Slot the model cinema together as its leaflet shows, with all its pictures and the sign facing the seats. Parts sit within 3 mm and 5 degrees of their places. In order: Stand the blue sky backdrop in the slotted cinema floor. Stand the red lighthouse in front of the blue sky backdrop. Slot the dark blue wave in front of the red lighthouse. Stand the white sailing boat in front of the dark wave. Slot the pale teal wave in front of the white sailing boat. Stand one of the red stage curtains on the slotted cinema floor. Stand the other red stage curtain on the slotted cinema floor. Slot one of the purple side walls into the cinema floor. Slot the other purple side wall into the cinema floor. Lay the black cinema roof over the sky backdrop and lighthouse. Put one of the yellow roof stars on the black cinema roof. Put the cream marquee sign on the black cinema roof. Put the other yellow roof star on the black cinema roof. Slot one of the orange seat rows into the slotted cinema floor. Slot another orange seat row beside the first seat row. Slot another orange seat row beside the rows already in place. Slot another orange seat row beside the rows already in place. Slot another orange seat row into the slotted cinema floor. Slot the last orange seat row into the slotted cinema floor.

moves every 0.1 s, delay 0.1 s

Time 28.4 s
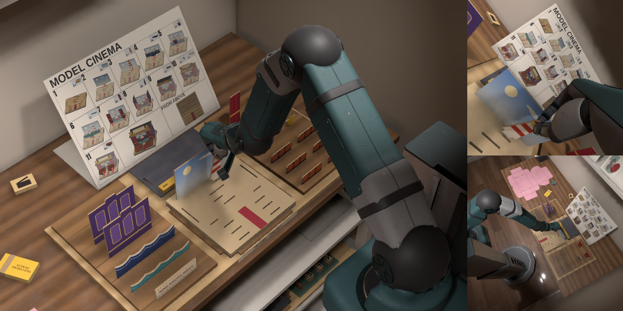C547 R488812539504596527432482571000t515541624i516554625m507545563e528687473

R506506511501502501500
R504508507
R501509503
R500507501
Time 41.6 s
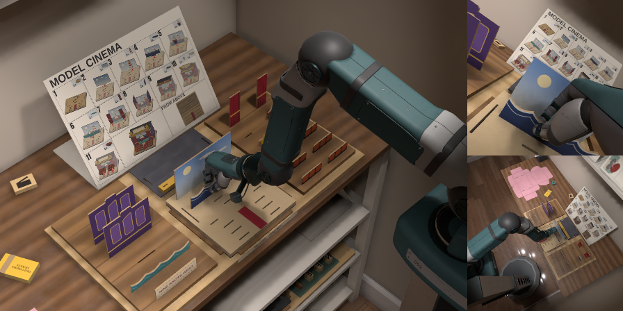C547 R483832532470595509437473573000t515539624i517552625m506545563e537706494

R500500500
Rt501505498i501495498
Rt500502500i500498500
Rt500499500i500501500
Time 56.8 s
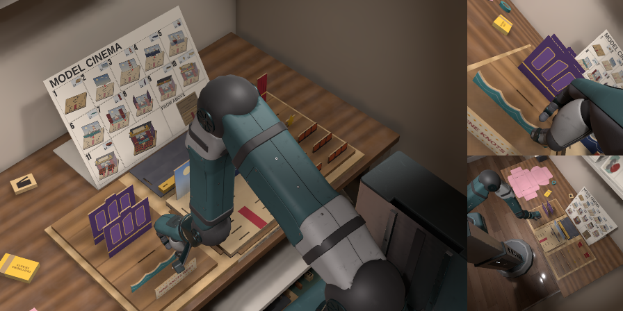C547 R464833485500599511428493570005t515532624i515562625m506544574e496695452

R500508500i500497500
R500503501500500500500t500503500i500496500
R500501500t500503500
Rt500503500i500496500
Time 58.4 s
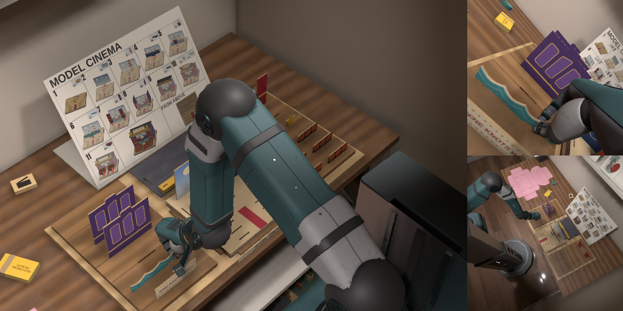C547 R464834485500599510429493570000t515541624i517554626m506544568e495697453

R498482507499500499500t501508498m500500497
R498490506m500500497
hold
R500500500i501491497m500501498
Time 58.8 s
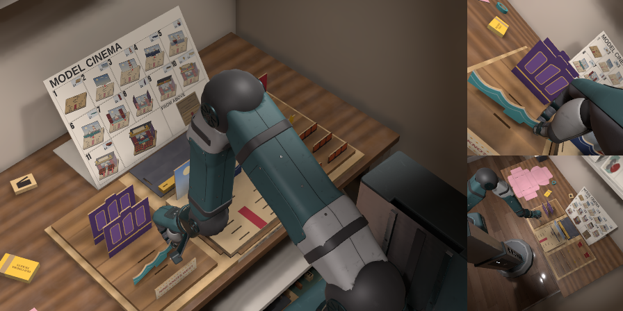C547 R463828487501600510429494570000t515541624i517554626m506544564e498691451

hold
B499500500
B492500500
B479500500
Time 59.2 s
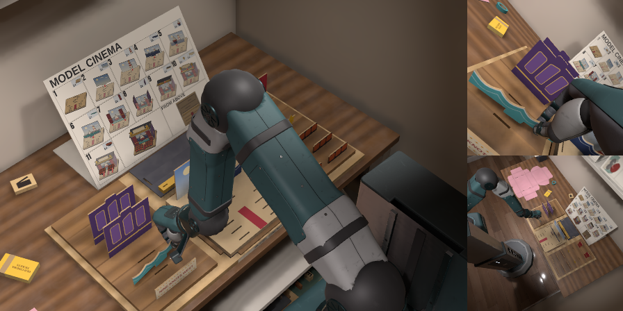C547 R463828488501599510429494570000t515541624i516554626m506545563e498691451

B464500500
B452500500
B443500500
B439500500
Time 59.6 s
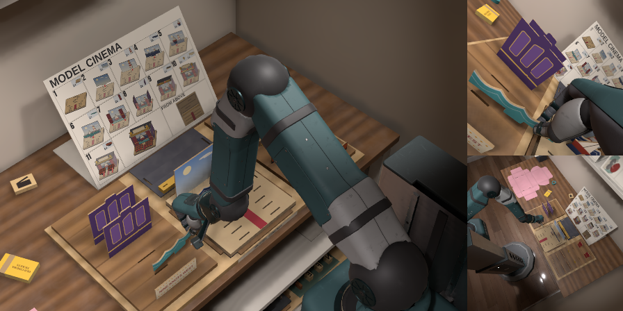C547 R475828498501599510429494570000t515541624i516554626m506545563e508691460

B439500499
B443500499
B452500500
B465500500
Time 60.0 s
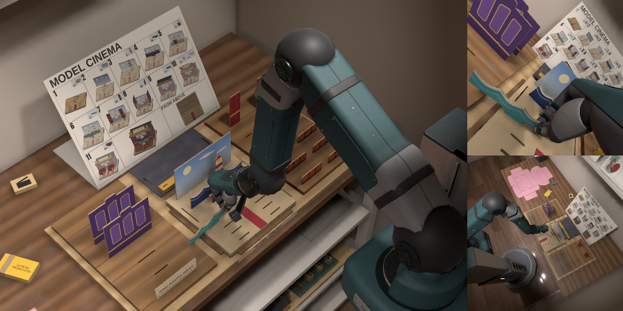C547 R495828516501600510429494570000t515541624i516554626m506545563e530691479

B481500500
hold
hold
hold
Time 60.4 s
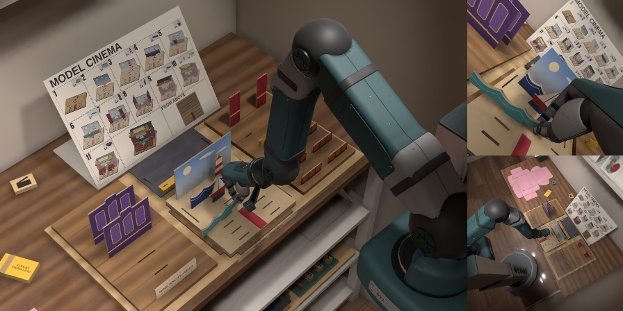C547 R498828519501600510429494570000t515541624i516554626m506545563e533691482

hold
hold
hold
Rt503508497
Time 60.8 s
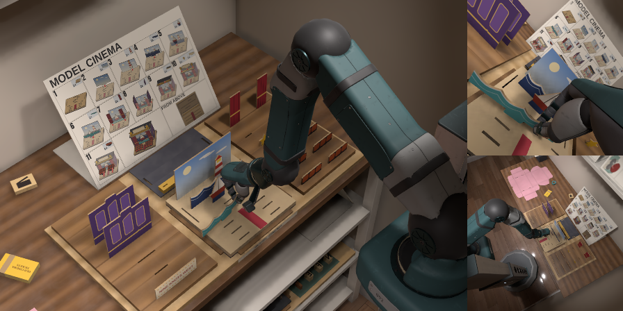C547 R499828519501600510429494570000t515541624i516554626m506545563e533691482

hold
hold
R502497507500502500500
R504494516500503501500
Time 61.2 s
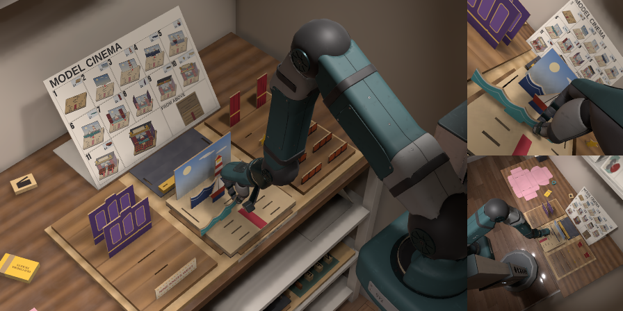C547 R499828520501600510429494570000t515540624i516554626m506545563e534691483

R505493524500505501500
R506495527500505501500
R506501526501505501500
R505507523501505501500
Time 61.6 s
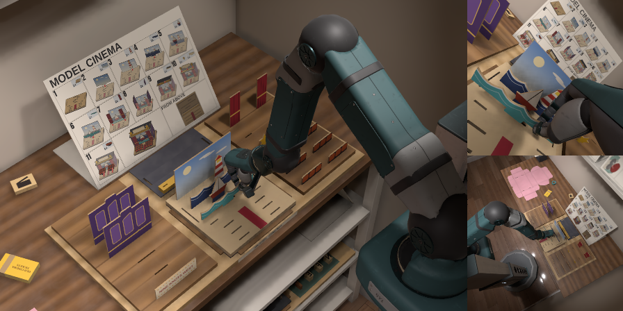C547 R501826530501599510434493575000t516540624i516554626m506545563e537691486

R503512515
R501512508
R500509502
R500504500
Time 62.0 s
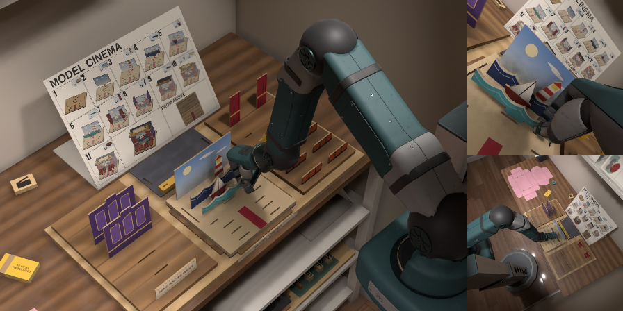C547 R501831534500599510436492577000t516540624i516554626m506545563e537696489

hold
hold
R500500500
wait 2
R499500500501498499500
R499500499502496498500
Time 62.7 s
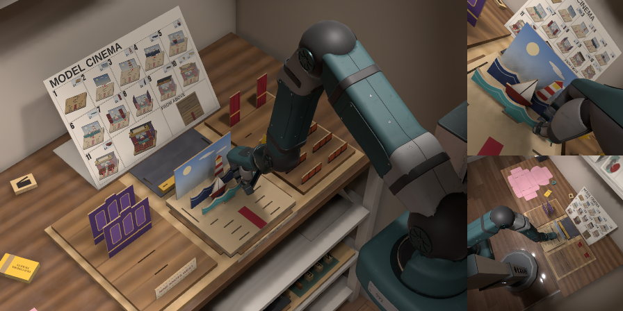C547 R501831534500599510436492577000t516540624i516554626m506545563e537696489

R499501499
R500502500501499500500
R500503500
R500504500
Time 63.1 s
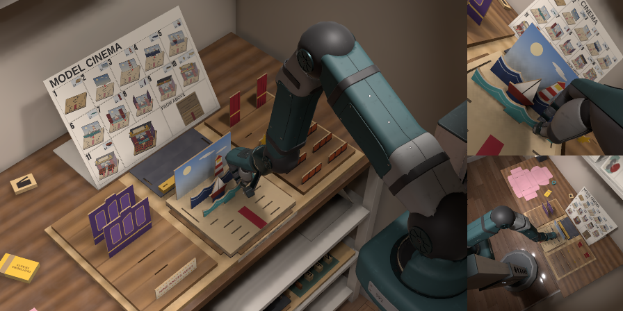C547 R501832534502599513434492574000t516540624i516554626m506545563e536697489

hold
hold
hold
R500502500
R500503500
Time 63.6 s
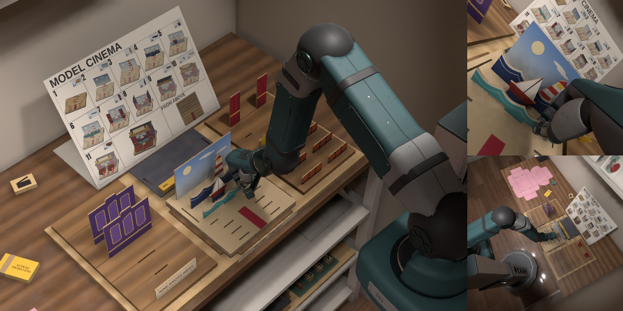C547 R501833534502599513434491574000t516540624i516554626m506545563e536698489

R500504500
R501505500
R501505500
R501504501
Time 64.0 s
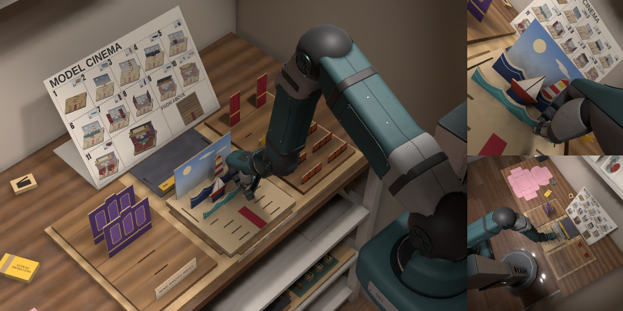C547 R501834534502599513434492574000t515540624i516554626m506545563e536699490

R500502501500500500500
Rt501508498
hold
hold
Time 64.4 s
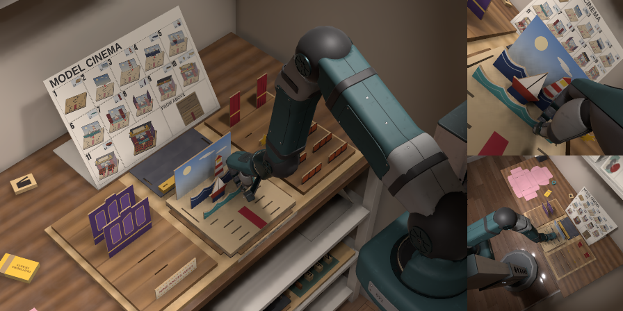C547 R501835535502599513434492574000t515540624i516553626m506545563e536700490

Rt501504499i501495499
Rt500500499i500501500
Rt500498500i500502500
Rt500496500i499505500
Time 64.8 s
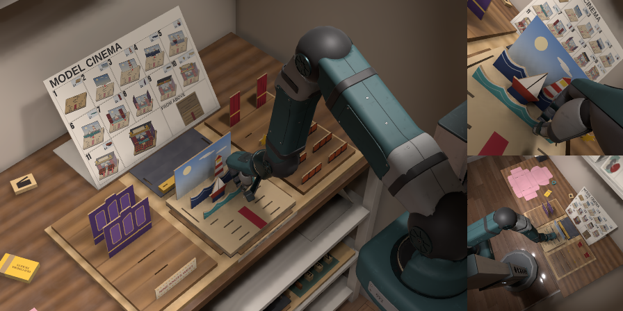C547 R501835535502599513434492574000t515540625i516554626m506545563e536700490

Rt500495500i498510500m500499503
Rt500495500i498512500m500499507
Rt500497500i499507499m500497505
Rt500499500i500500499m500498505
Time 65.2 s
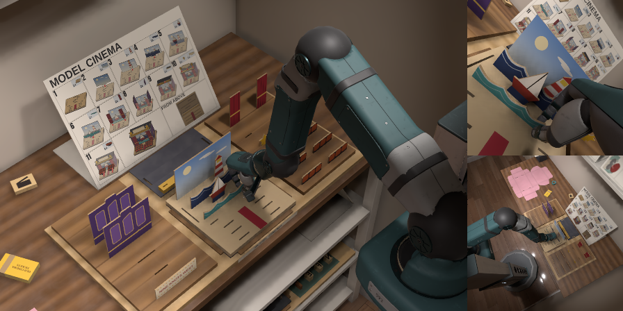C547 R501835535502599513434492574002t515534625i515560626m506544566e536700490

Rm500499504
Rt500501500m500500502
R500495500m500500502
R500487500m500501502
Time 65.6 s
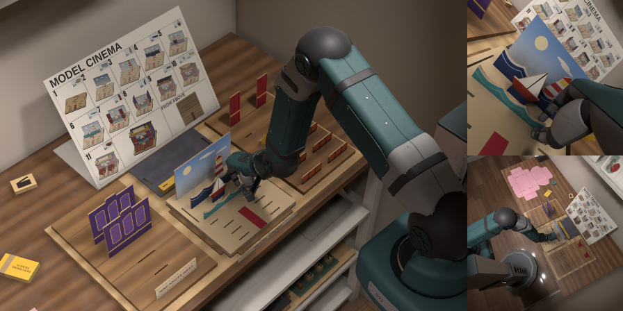C547 R501835535502599513434492574003t515533625i516560625m506542572e536700490

R500479503
R500475510501500499500
R499470521501500498500t500498500i500502500m500501501
R497465532502499497500
